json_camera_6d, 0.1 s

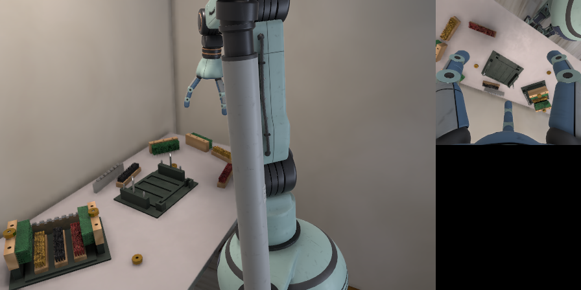R -22 -135 1052, -2 90 44, -47 38 -80, 142, tips 0 -79 147, 68 39 147, -68 39 147. Base. Camera 714, 2 -90 -44
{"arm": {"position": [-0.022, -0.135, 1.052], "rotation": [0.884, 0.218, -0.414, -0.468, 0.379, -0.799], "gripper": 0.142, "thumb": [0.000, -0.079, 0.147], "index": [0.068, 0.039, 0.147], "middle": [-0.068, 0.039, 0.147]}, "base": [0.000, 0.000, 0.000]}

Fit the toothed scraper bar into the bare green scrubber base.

{"arm": {"position": [-0.037, -0.129, 1.060], "rotation": [0.789, 0.281, -0.547, -0.614, 0.335, -0.714], "gripper": 0.122, "thumb": [0.000, -0.068, 0.147], "index": [0.059, 0.034, 0.147], "middle": [-0.059, 0.034, 0.147]}, "base": [0.000, 0.000, 0.000]}
